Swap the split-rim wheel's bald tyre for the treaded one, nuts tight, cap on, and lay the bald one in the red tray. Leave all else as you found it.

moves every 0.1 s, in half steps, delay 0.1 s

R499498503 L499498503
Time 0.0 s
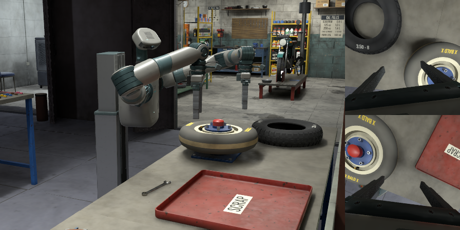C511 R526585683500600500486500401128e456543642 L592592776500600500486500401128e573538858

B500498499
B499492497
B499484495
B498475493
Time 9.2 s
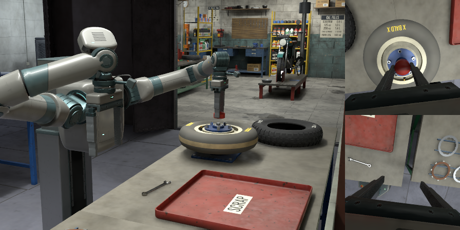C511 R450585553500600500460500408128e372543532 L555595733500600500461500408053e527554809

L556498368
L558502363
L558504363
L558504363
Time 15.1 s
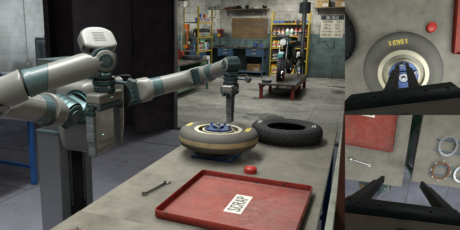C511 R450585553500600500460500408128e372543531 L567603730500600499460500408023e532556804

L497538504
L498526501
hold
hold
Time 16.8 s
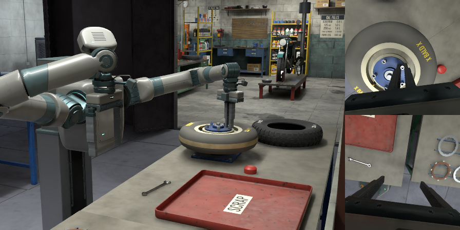C511 R450585553500600500460500408128e372543531 L567609730500600500571500430012e531557806

L500500504500358500500e499490498
L500500504500358500500
L500500504500358500500
L499500503500356500500
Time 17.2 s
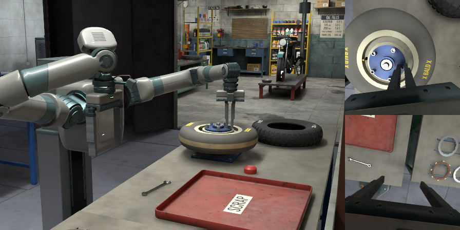C511 R450585552500600500460500408128e372543532 L567609730500600500599500489012e530556806

L497500504500356500500e501494497
L497500504500356500500
L497500504500358500500
L497500504500358500500e498490501
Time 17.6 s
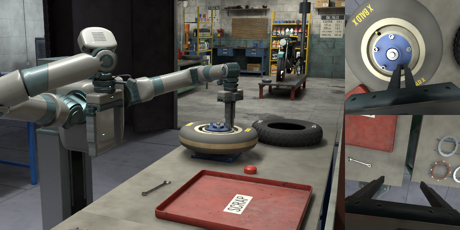C511 R450585553500600500460500408128e372543532 L567609730500600500572500569012e530555806

L497500504500358500500
L497500504500356500500
L497500504500356500500
L496500502500356500500e499490498
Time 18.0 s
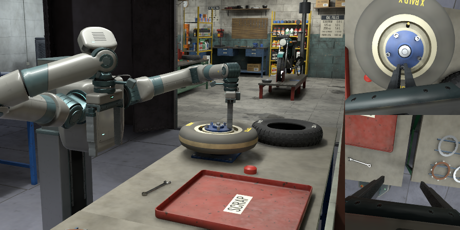C511 R450585553500600500460500408128e372543531 L567609730500600500503500600012e530554806

L496500502500358500500
L496500502500358500500
L496500502500358500500
L496500502500358500500e499490498
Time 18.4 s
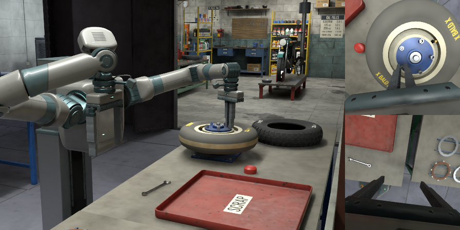C511 R450585553500600500460500408128e372543532 L567609730500600500440500580012e530553806

L498500501500364500500
L498500501500400500500
hold
hold
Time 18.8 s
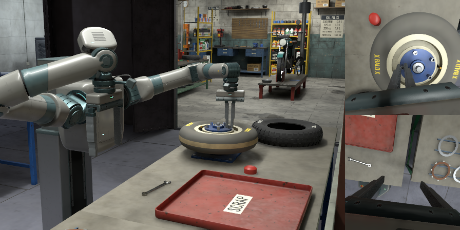C511 R450585553500600500460500408128e372543532 L567609730500600500401500515012e529551806

hold
hold
hold
L498500501500502500510
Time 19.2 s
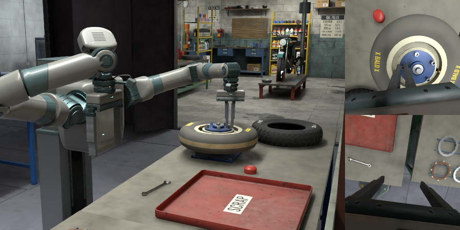C511 R450585553500600500460500408128e372543532 L567609730500600500400500509012e529551806

L498500501500510500500
L498500501500546500500
L498498501500588500500
L498498501500622500500
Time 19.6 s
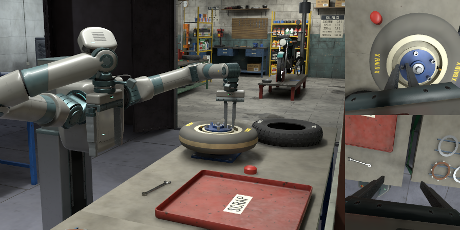C511 R450585553500600500460500408128e372543532 L567609730500600500402500521022e529552806

L498498501500640500500e502504499
L498498501500644500500
L498498501500646500500
L498498501500646500500
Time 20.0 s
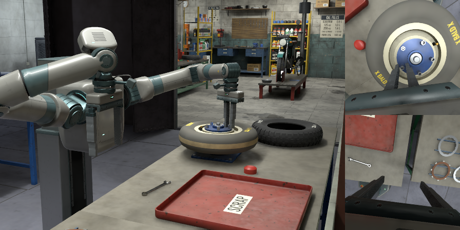C511 R450585553500600500460500408128e372543532 L567609730500600500434500575022e530553806

L498498501498648501500e502504499
L498498501498648501500
L498498501498648501500
L498500501499646498500
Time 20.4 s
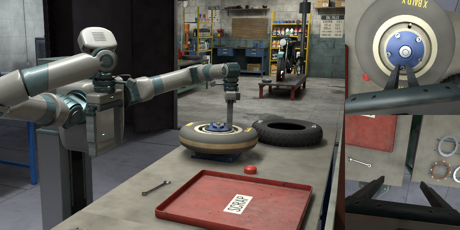C511 R450585553500600500460500408128e372543532 L567609730500600500518500598022e530554806

L498500501499646498500
L498498501499646498500e503504496
L498498501500648500500
L500498500500648500500
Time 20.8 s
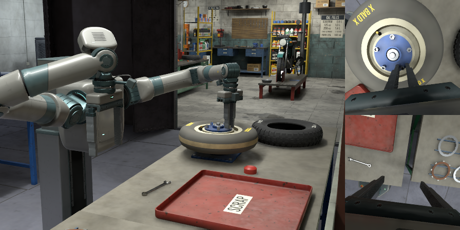C511 R450585553500600500460500408128e372543532 L567609730500600500583500556022e530555806

L498498501500648500500
L499498503500648500500
L499498503500646500500e502504499
L499498503500646500500
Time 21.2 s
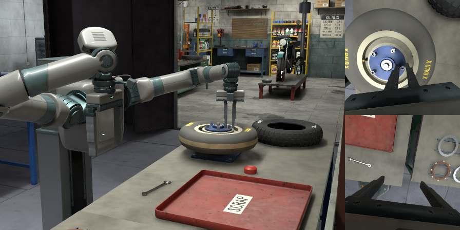C511 R450585553500600500460500408128e372543532 L567609730500600500598500479022e530557806

L498498501500646500500
L498498501500648500500
L498500501500648500500e503502496
L498500501500648500500
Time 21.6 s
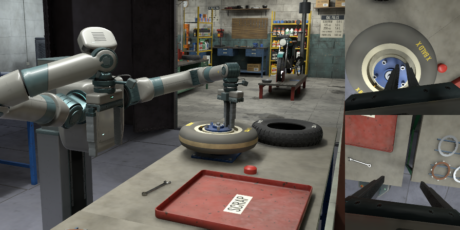C511 R450585553500600500460500408128e372543532 L567609730500600500553500415022e531557806

L498500501500646500500
L498498501500646500500
L498498501500640500500
L498498501500604500500
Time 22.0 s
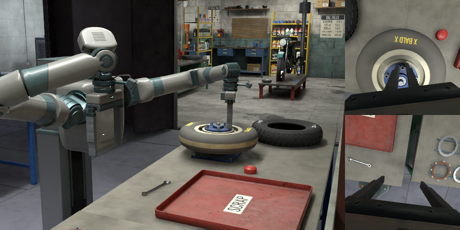C511 R450585553500600500460500408128e372543532 L567609730500600500476500403022e531558806

L498498501500562500478
hold
L499498503499504498500
L499498503499460498500e498492501
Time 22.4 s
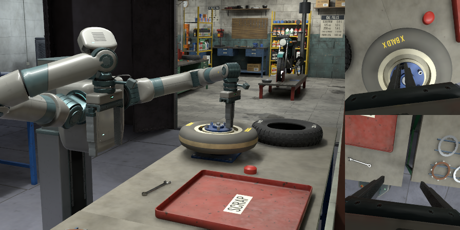C511 R450585553500600500460500408128e372543532 L567609730500600500443500418013e531559805

L499498503500414500500
L499498503500378500500
L499498503500360500500
L499498503500354500500e501494497
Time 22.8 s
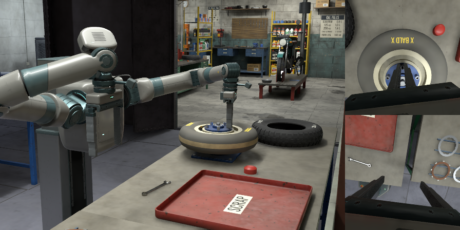C511 R450585553500600500460500408128e372543532 L567609730500600500483500401012e531558806

L499498503500352500500
L499498503500352500500
L499498503500352500500e499488498
L499498503500350500500
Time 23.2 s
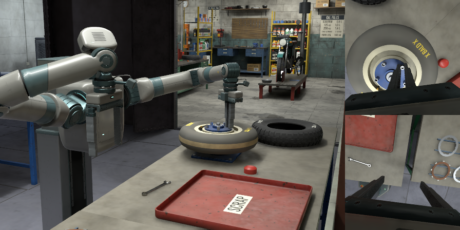C511 R450585553500600500460500408128e372543532 L567609730500600500559500419012e531558806

L499498503500350500500
L499498503500350500500
L499498503500352500500e501492497
L499498503500352500500
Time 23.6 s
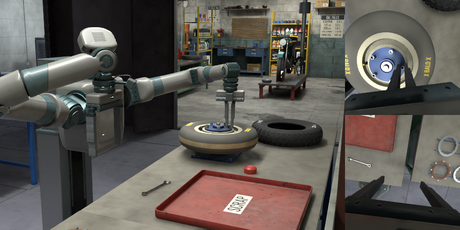C511 R450585553500600500460500408128e372543532 L567609730500600500599500487012e530556806

L499498503500352500500
L499498503500352500500e498490501
L499498503500352500500
L497498504500352500500
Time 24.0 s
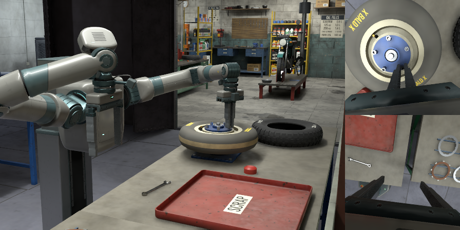C511 R450585553500600500460500408128e372543532 L567609730500600500578500563012e530555806

L497498504500352500500
L497498504500352500500e499490498
L497498504500352500500
L498498501500352500500
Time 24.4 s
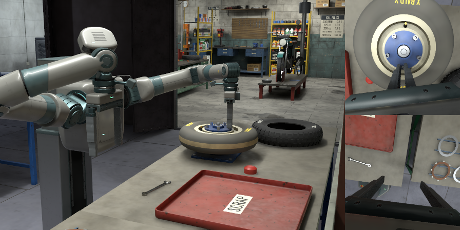C511 R450585553500600500460500408128e372543532 L567609730500600500509500600012e530554806

L498498501500352500500
L498498501500352500500e498490501
L498498501500352500500
L498498501500352500500
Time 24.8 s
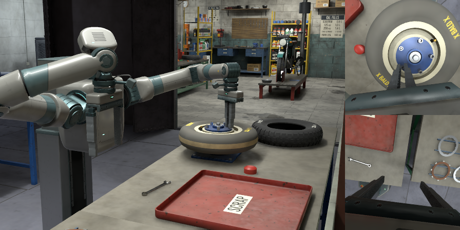C511 R450585553500600500460500408128e372543532 L567609730500600500434500575012e530553806

L498498501500360500500
L498498501500396500500
hold
hold
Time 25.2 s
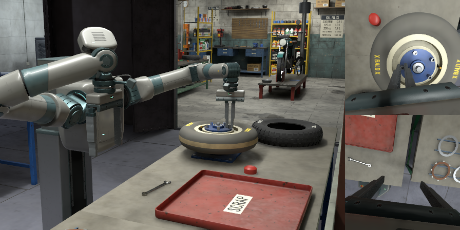C511 R450585553500600500460500408128e372543532 L567609730500600500401500516012e529552806

hold
hold
hold
L498498501499500498510
L498498501499508498500
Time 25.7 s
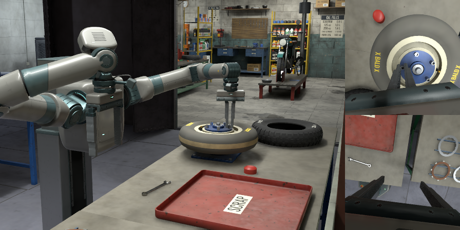C511 R450585553500600500460500408128e372543532 L567609730500600500400500510012e529552806

L498498501500546500500e500498500
L498498501500588500500
L498498501500622500500
L498500501500638500500
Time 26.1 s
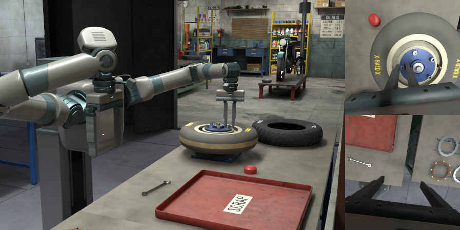C511 R450585553500600500460500408128e372543532 L567609730500600500404500528022e529552806

L499500503500644500500e502506499
L499500503500646500500
L499498503500648500500
L498498501500648500500
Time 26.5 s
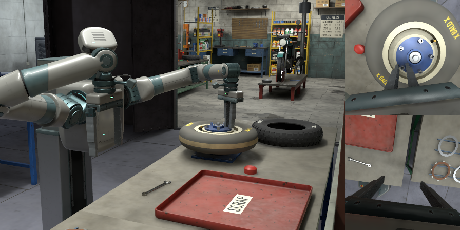C511 R450585553500600500460500408128e372543532 L567609730500600500450500587022e530553806

L498498501500648500500e502502499
L498498501500648500500
L498498501500648500500
L498498501500646500500
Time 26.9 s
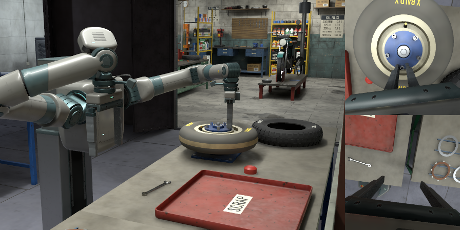C511 R450585553500600500460500408128e372543532 L567609730500600500528500596022e530554806

L498498501498646501500
L498498501498646501500e502506499
L498498501500648500500
L498498501500648500500
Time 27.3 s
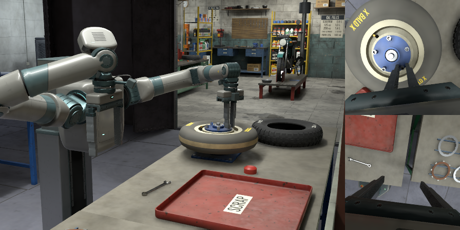C511 R450585553500600500460500408128e372543532 L567609730500600500588500547022e530556806

L498498501500648500500
L498500501500646500500e502506499
L498500501500646500500
L499500503500646500500
